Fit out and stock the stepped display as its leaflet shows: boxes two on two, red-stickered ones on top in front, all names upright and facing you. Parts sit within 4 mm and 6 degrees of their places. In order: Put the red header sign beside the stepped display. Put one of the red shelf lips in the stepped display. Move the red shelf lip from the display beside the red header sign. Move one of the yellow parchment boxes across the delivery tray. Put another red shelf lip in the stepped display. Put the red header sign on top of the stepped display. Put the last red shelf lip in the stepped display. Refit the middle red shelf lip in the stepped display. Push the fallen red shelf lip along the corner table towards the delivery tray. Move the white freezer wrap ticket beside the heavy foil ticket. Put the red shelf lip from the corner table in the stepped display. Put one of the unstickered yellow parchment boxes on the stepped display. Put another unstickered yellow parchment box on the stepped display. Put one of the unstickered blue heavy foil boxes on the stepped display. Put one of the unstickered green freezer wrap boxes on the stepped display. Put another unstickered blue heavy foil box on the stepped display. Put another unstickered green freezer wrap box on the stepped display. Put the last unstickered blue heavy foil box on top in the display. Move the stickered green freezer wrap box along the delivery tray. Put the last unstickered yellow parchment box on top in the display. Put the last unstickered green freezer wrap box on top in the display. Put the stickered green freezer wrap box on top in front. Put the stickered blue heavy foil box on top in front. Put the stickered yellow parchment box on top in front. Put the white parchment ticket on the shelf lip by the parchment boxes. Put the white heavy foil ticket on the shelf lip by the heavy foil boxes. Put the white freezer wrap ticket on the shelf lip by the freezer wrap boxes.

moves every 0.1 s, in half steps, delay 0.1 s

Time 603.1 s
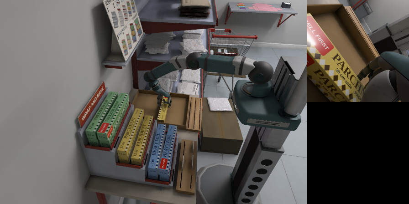C538 R516740539496597475598500482036t515512624i516582625m506544574e556641517

hold
hold
Rt500505500i500495500
hold
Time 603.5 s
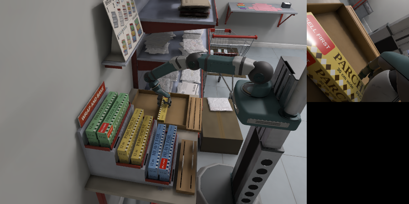C538 R516740539495597475598500482034t515513624i516581625m506544574e556641517

Rt500505500i500495500
Rt500504500i500495500
Rt500504500i500499500
Rt500501500i500498500
Rt500506499i500493499m500500499
Rt501511498i501488498m500500497
R500488500t501512498i501487498
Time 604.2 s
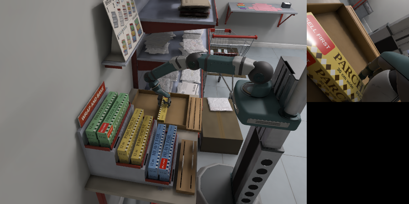C538 R516740539495597475598500482027t515518624i515576625m506544573e556641517

R500466498500498500500t500513498i501486498m500500497
R497436493499494506500m500500497
R495410483497484515500m500500497
R493400473494474523500m500500497
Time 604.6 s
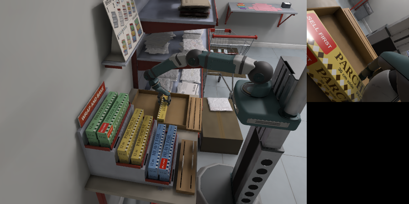C538 R516731538493597475599503485026t515518624i515575625m506544569e556626516

R489402463493464530500
R488410457494460534500m500500497
R487418454496456535500
R487428454496456533500m500500497
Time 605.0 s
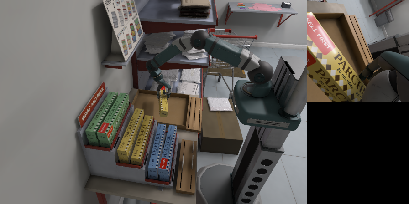C538 R513712530479592468596525510026t515518624i515575625m506544566e561598508

R487434454498454533500
R487438454500454531500
R487442452502454530500m500501499
R486446450502452530500
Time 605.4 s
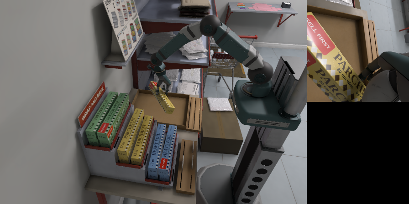C538 R510698519470586458580546539026t515518624i515575625m506544563e569581500

R488448449504452530500
R488450449505452528500
R488454449505452528500
R488458447507452527500
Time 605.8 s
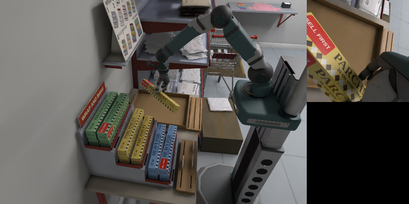C538 R507688508469581450550559564026t515518624i515575625m506545563e578570492

R486460448509452525500
R486462446509450525500
R484464446510450522500
R483466442512450522500
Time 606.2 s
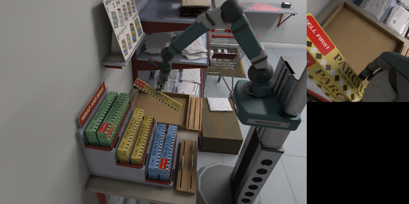C538 R504680497473579445513560579026t515518624i515575625m506545563e585564486

R483468442512450522500
R483470442514450522500
R481472441514450522500
R480476439516450519500
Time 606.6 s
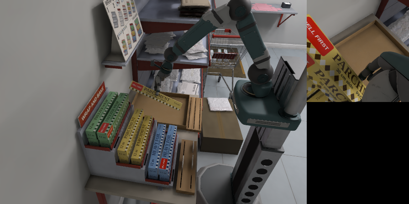C538 R501674485482581444474551582026t515518624i515575625m506545563e589561481

R478476439516450519500
R478478439518450519500
R478480437517450517500
R480482435519452517500
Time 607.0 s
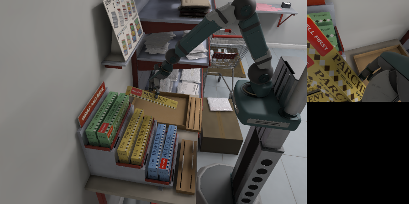C538 R497669474490585449440536571026t514518624i515575625m506545563e591560477

R478484435519452517500
R478486435520452519500
R478490435522452518500
R480494435522452518500
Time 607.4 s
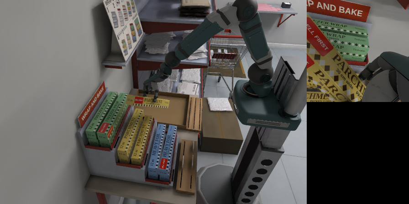C538 R492667461496591460415518549026t514518624i515575625m506545563e590560473

R480502435521454516500
R483514444519462515500
R488528457514472512500
R495526474507484507500
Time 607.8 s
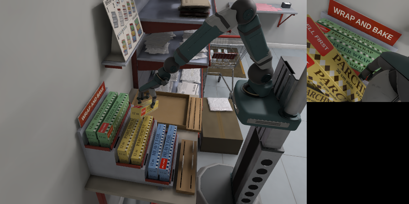C538 R488668450496596473403502523026t514518624i515575625m506545563e586563470

R500514488
hold
hold
hold
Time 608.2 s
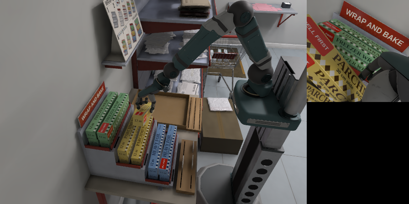C538 R488671448495597475402500518026t514518624i515575625m506545563e585564469

R497516496
R495534493
R495546493
R497546494498500500500
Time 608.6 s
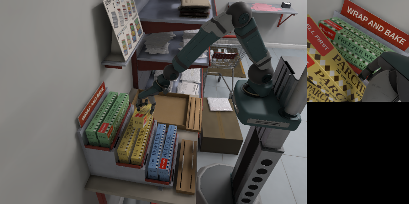C538 R487676447495597474402500518026t514518624i515575625m506545563e581566468

R497546486
R495550474496500501500
R494558471
R495564472496498501500
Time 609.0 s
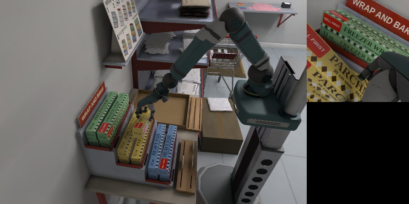C538 R486686443495596473402500518026t514518624i515575625m506545563e574572466

R498558478
R499546486498500500500
R501526494
hold
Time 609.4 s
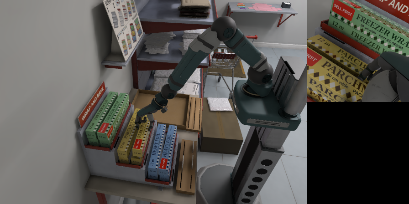C538 R486698439495596471402500517026t514518624i515575625m506545563e569578463

R500500500
hold
Rt501510499i501490499
R502500498t500503500i500497500
R504500497t500499500i500501500
Rt500497500i500503500
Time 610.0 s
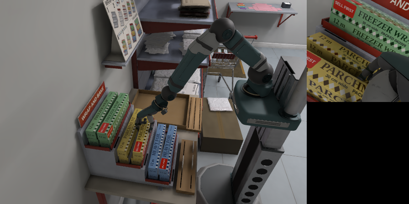C538 R486698439495596471402500517028t514517624i515576626m506545563e569578463

R504500499500500500500t500496500i500504500
R504494497497500507500
R503488495495500515500
R504486491493500526500m500500501
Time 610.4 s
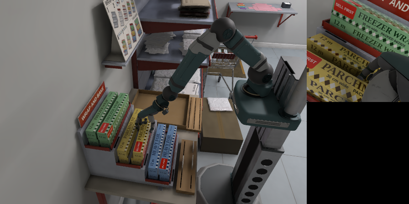C538 R486697438490595470402496517033t514514624i515580626m506545563e570577463

R506490487492498534500t501500500m500499505
R505494485493498536500m500498507
R502496487492498532500m500499507
R493498493495500519500m500500506
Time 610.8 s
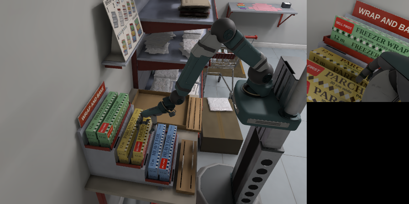C538 R486695436469588464405474517033t515514624i515580626m506543570e569579462

R482500499
R482502501
R490500502m500500501
hold
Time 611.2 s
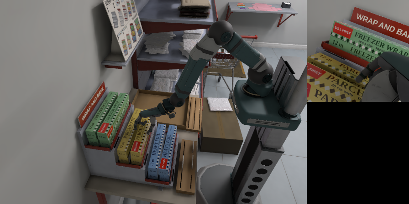C538 R483695436467587464406471517034t515513624i515580626m506543573e567580462

Rt500501500
hold
Rt500502500
R500498500
R504486499
R512470498
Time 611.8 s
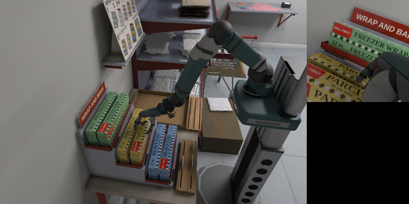C538 R483694436467587464406471517033t515514625i515580626m506543574e568579462

R522452496
R529444494498498500500t500499500
R533450494t500499500
R529464494498500500500
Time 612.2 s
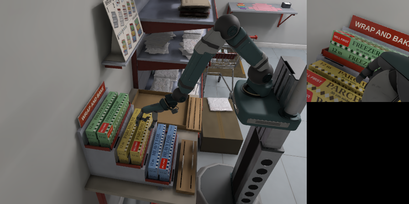C538 R488685435466587463406471517032t515514624i515580626m506543574e576571463

R518480497498500500500
hold
hold
hold
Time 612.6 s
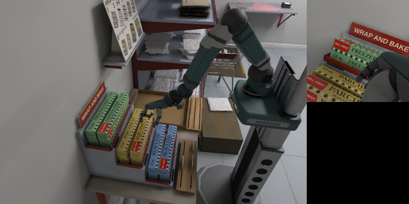C538 R491681434466586462406471517033t515514624i515580626m506543574e579569463

hold
B499500500
B491500500
B477500500
B461500500
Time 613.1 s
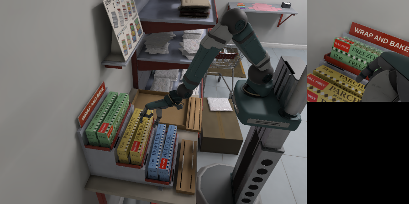C538 R492682434467586462406471517033t515514624i515580626m506543574e582569462

B450500500
B443500500
B443500500
B448500500
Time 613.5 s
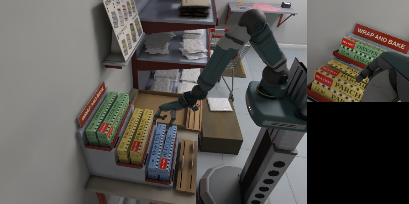C538 R514681430466586462406471517033t515514624i515580626m506543574e604569458

B460500500
B475500500
hold
R494504501
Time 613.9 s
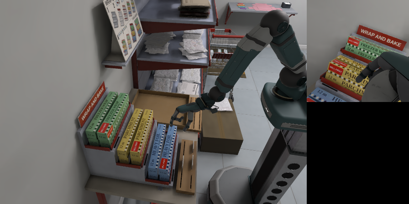C538 R529681427466586462406470517033t515514624i515580626m506543574e616569456

hold
hold
hold
hold
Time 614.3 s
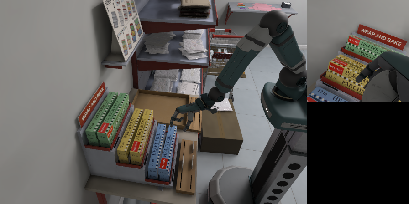C538 R528681428466586462406471517033t515514624i515580626m506543574e615569456

hold
R502492520502502500500t500510500i500490500
R506486542504504499500t500512500i500487500
R511498569508508500500t500512500i501486500
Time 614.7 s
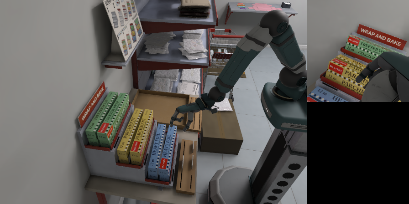C538 R528680430466587463406471518025t515519625i515574626m506543574e617568458

R517518590512510500500t500504500i500492500
R521530602514512497500t500503500
R525534601514512497500t500500499i500498499
R530538602514512497500t500505499i501494498m500500499
